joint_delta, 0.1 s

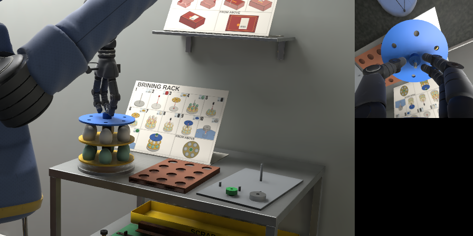R joints 128 0 -103 111 -63 28 115, 543 225 1017, 4 2 -100, 3 100 2, 38, tips 0 -31 177, 15 29 178, -15 29 178. Torso joints 564. Base. Camera -305 -1405 1358, 56 80 -20, 82 -57 4

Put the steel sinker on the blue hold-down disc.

R524522506506498528455516t500492500i500508500m500508500 T499 B500500500
